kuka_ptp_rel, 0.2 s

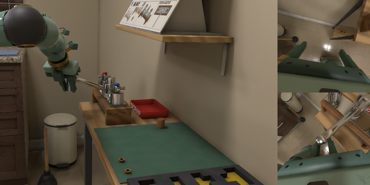R joints 117 38 -108 122 -117 54 18, 485 -40 100, 29 48 -83, 85 -52 -1, 25. L joints 72 68 -48 129 113 -117 -87, 473 308 120, 34 0 -94, 0 -100 0, 110. Torso joints 228. Base. Camera 389 -1170 385, 30 92 -25, 95 -29 4

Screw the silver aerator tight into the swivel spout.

R: PTP_REL {A1 0.62, A2 0.86, A3 -0.97, A4 -2.95, A5 12.00, A6 -3.80, A7 -17.31}
R: GRIP(39.8)
L: PTP_REL {A1 0.19, A2 0.00, A3 -0.03, A4 0.10, A5 0.18, A6 -0.16, A7 0.20}
